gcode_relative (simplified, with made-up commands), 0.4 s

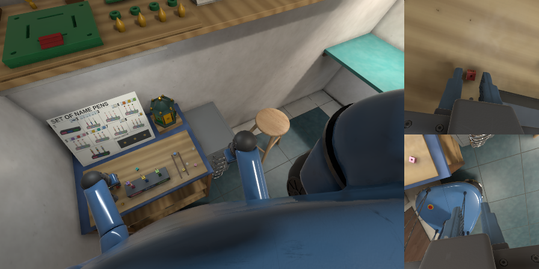R 312 -250 198, 10 0 -100, 0 -100 0, 28. L 444 313 49, 18 3 -98, 18 -98 0, 28. Base. Camera 93 -24 927, 47 -18 -87, -35 -94 0

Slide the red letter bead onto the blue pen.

T2 G91 G1 X-0.5 Y-0.9 Z-14.0 A0.0 B0.0 C0.5 S27.7
